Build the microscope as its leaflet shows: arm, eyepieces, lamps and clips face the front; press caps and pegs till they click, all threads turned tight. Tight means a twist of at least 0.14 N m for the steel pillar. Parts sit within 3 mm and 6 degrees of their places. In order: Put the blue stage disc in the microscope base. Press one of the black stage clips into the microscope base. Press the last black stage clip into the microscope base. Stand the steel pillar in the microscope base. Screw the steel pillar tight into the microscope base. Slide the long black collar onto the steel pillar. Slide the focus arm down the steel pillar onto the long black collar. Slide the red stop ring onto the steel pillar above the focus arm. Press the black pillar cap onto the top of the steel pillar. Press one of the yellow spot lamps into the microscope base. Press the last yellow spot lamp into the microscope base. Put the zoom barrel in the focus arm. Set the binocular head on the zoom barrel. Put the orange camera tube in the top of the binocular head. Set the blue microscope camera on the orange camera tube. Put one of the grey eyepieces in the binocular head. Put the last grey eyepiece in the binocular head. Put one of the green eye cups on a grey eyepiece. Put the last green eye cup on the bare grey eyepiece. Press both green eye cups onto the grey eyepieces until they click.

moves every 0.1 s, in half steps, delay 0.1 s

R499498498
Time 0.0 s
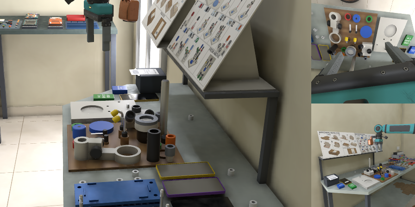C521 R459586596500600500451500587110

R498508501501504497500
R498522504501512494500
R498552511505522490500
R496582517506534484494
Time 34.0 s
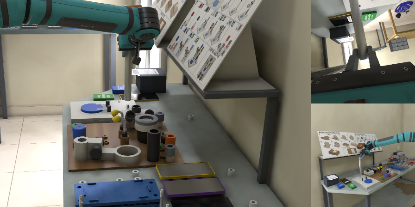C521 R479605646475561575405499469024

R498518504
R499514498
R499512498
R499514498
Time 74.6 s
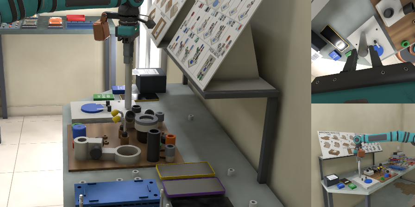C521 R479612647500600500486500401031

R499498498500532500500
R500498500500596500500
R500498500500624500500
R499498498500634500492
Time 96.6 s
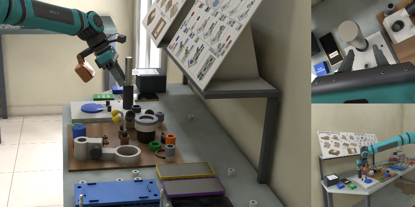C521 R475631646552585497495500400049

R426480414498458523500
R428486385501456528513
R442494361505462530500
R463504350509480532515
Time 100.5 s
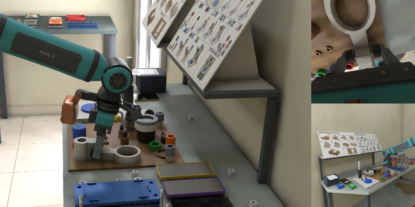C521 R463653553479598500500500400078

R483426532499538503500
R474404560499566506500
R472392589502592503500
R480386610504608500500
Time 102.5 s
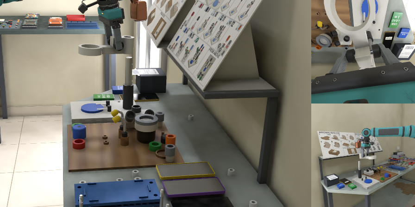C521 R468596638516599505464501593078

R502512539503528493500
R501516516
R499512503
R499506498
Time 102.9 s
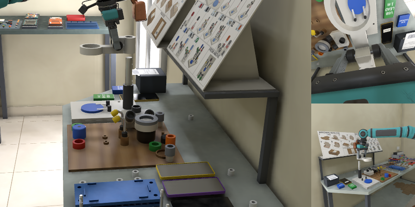C521 R469598645520598503480501598078

R498502497
hold
hold
hold
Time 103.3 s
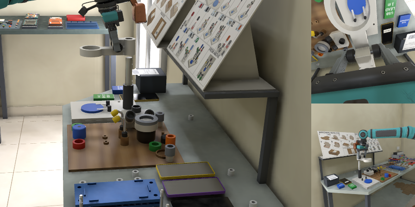C521 R469599645520598503481501598078

R501496497502502499500
R501502494503502498500
R500508493
R500514493503502498500
R498518494
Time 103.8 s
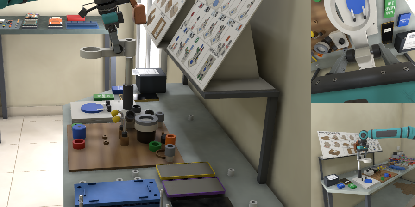C521 R469601645521598504482500598078

R500532496
R498548497
R498566497
R498578497
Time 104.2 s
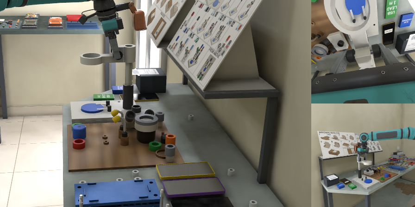C521 R469607645522597505482499598078

R498584497
R498584497
R498574497500500500500
R498556497
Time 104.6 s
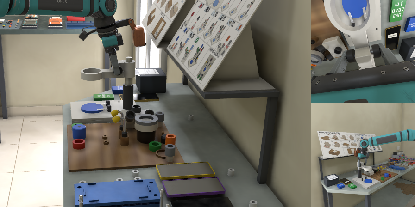C521 R469621645522597505482499598078

R498532497
hold
hold
hold
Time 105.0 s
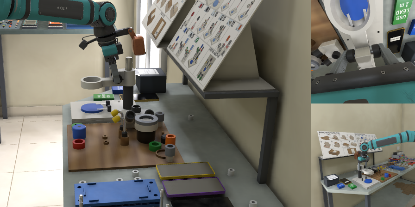C521 R469627645522597505482499598078

hold
R498498497500500500511
hold
hold
hold
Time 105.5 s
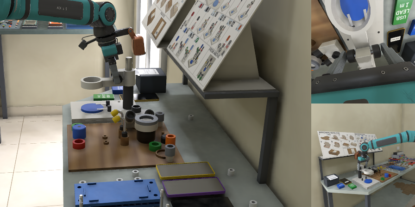C521 R469627644522597505482499598089

R498488497
R492468495
R490450495
R487442494
R485446488501504502500
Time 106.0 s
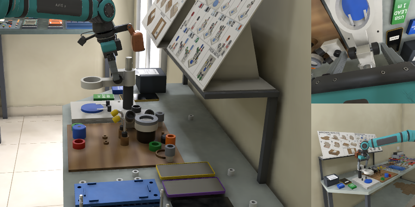C521 R468623644522597505482499598089

R484458475500510504500
R479470445501524509497
R470480410503540512500
R461490377504552514500
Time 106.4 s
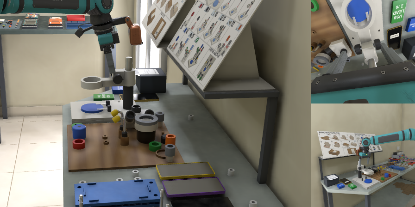C521 R465616639520598504489498599089

R454502358505562516500
R452518352506566513476
R455538353506568510500
R459552355507566507487
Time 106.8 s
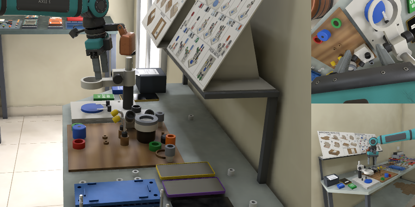C521 R458617617513599502524495597064

R465562356509564506500
R466568358508560509500
R468572359506554510500
R468574366502546511500
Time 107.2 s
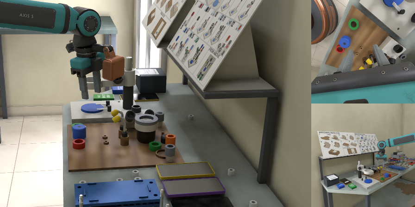C521 R453628594509600503557492582052

R469578375498538511500
R471574392495530510497
R476566415495522510500
R483556444495514508500
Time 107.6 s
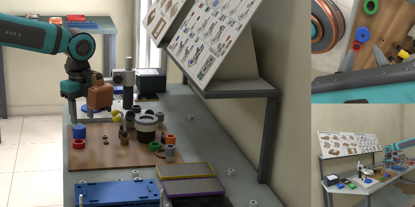C521 R448640575503600502573496568049

R489546469
R496532486
hold
hold
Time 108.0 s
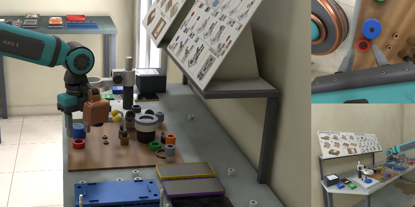C521 R447648569500600501576499565049

hold
hold
R497498499
hold
R497500502
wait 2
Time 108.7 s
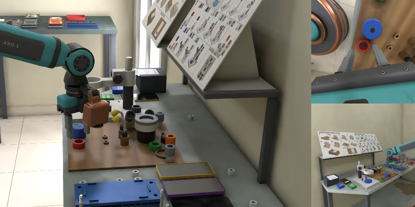C521 R446648569501600500576499565049

hold
hold
R497518499500502500500
R498536501
R498548501
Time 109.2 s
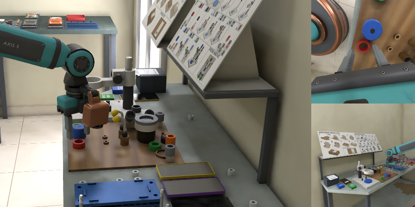C521 R446650570500600500576499564049

R498548501
R497532499
hold
hold
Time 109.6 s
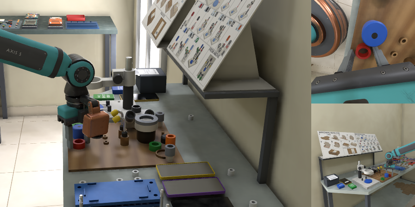C521 R446657570500600500577500564049

R499498498500500500479
hold
R500498500
hold
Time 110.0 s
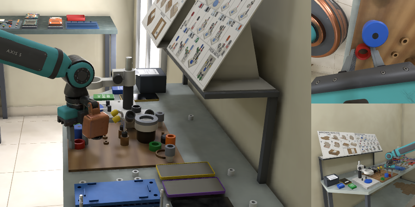C521 R446657570500600500577500564036

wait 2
R502484499499500498500
R506468498
R521442503493504497500
R539422513489508498500
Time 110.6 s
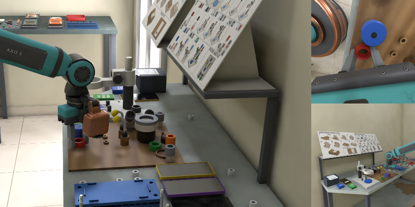C521 R447656570501600500577500564036

R555402534488512496500
R563392557492514498500
R560392583500516500500
R554396606508518502500
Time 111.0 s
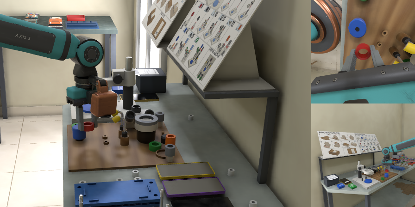C521 R454642574502600494580502560036

R549404621514518503500
R546410630515518505500
R545416633512514504500
R548422633507512503500
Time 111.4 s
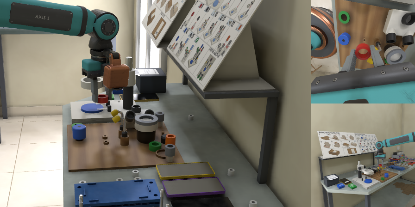C521 R463626592501600499586500552036

R547426636503510501500
R546430637500508500500
R542432639499506498500
R540436640499506498500
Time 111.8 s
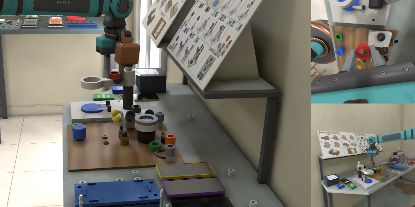C521 R471613614499600501589500546036

R536442636
R532450627
R524462604502502499500
R518476579
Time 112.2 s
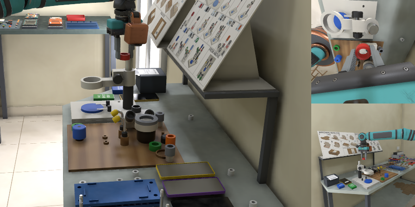C521 R477604636500600500590500544036

R510494548502502499500
R505508526
R501514509
R500510500
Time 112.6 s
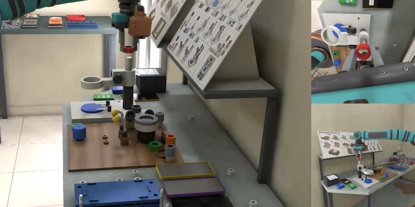C521 R480602647501600500590499543036

R501506497
hold
hold
hold
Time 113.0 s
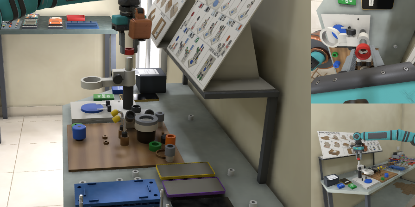C521 R480604647501600500590499543036

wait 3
R500496496
hold
hold
R500504496500498500500
R498512494
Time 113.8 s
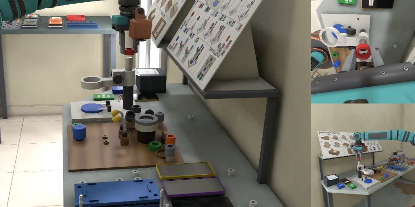C521 R480604647501600500590499543036

R498518494501498502500
R500518496
R498520497
R499526498
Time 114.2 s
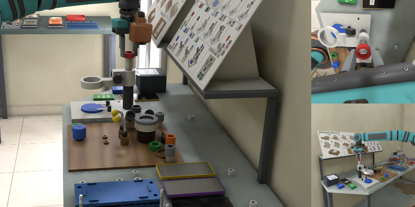C521 R480607647500600500590500544036

R499542498
R498554497
R498552497
R498542497
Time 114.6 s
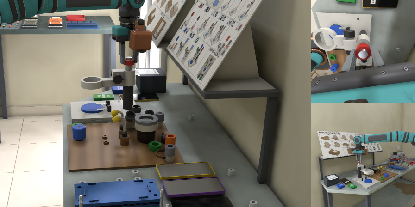C521 R480614647500600501590500544036

hold
hold
R498502497
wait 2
R498502497500500500513
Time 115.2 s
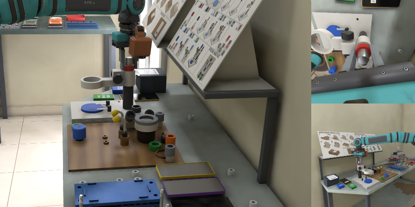C521 R480618647500600501590499544036

hold
hold
hold
R501486497
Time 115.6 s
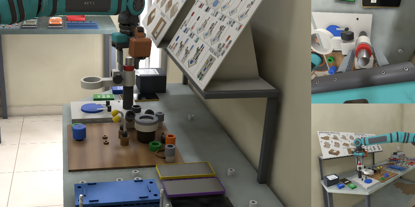C521 R480619647501600501590499544049

R501468497
R501458494
R502460489500502500500
R507472474503508498500
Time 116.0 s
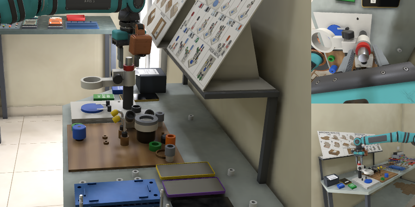C521 R480615646500600501590499544049

R514484455505516497500
R521492432508524495500
R525496417510528494500
R528500403510530494497
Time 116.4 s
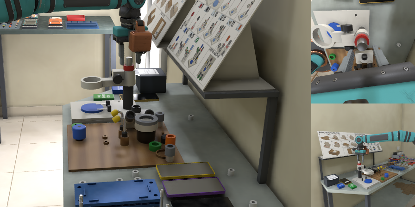C521 R482612641502600503593497537049

R528502392509532496500
R523506385508526502500
R517510382506518510500
R510518375504508517494
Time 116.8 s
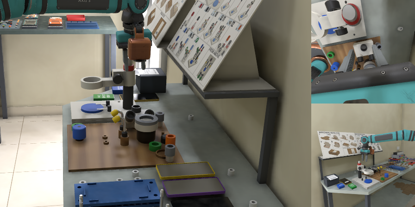C521 R486613625505600508598494521046

R509528366501498521500
R516536359499494517500
R531540356499490506500
R544548362503484493500
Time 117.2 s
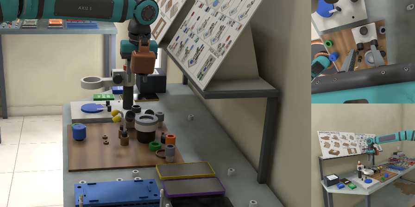C521 R489617604495599510598503519040

R554558370509472485500
R553568387510462479500
R550572408508456476500
R543572434505452475500
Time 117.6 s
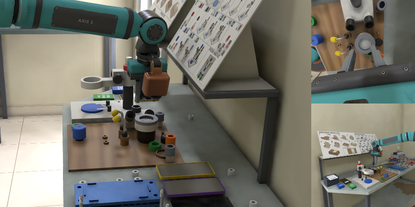C521 R497626583499599514595497531040

R541572452501448476500
R537570472493442478500
R534568490488436482500
R533558510481434486500
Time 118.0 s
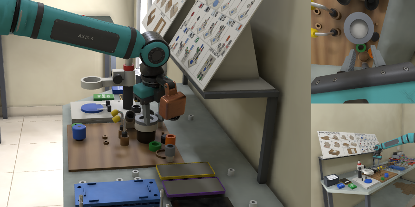C521 R504638573507598516581485557040

R531548525476436489500
R528536537473442491500
R522524541473450491500
R518518539475458495500
